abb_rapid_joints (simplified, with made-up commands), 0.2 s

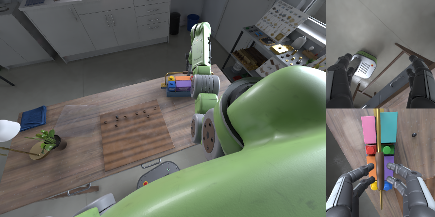R joints 34 26 56 24 131 133 -54, 539 -501 197, 0 1 -100, -88 48 0, 27, tips 18 -22 146, 18 22 146, -18 22 147, -18 -22 146. L joints 93 -16 64 64 122 146 -124, 64 596 125, 0 0 -100, 89 45 0, 126, tips 18 74 147, 18 -74 147, -18 -74 147, -18 74 147. Torso joints 818. Base. Head -30 60. Camera 91 -34 788, 43 -25 -87, -50 -87 0
T_ROB_R: MoveAbsJ [33.8,25.9,55.7,23.7,131.2,133.3,-54.2], v10, fine, tool0;
T_ROB_R: g_MoveTo 27.2;
T_ROB_R: Set_thumb [18.4,-21.6,146.1];
T_ROB_R: Set_index [18.4,21.6,146.3];
T_ROB_R: Set_middle [-18.4,21.8,146.6];
T_ROB_R: Set_ring [-18.4,-21.7,146.4];
T_ROB_L: MoveAbsJ [92.6,-16.1,64.1,63.6,121.8,145.6,-124.1], v10, fine, tool0;
T_ROB_L: g_MoveTo 126.1;
T_ROB_L: Set_thumb [18.4,74.0,146.6];
T_ROB_L: Set_index [18.4,-74.1,146.5];
T_ROB_L: Set_middle [-18.4,-74.1,146.5];
T_ROB_L: Set_ring [-18.4,74.1,146.5];
Set_torso [818.0];
Set_base [0.0,0.0,0.0];
Set_head [-30.0,60.0];

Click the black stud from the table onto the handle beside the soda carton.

T_ROB_R: MoveAbsJ [34.0,24.3,62.6,21.3,127.3,138.7,-58.8], v150, fine, tool0;
T_ROB_R: g_MoveTo 28.2;
T_ROB_R: Set_thumb [18.4,-21.5,146.1];
T_ROB_R: Set_index [18.4,21.5,146.3];
T_ROB_R: Set_middle [-18.4,21.7,146.5];
T_ROB_R: Set_ring [-18.4,-21.7,146.3];
T_ROB_L: MoveAbsJ [92.7,-16.1,64.1,63.6,121.9,145.6,-124.1], v10, fine, tool0;
Set_base [-0.1,0.2,0.0];
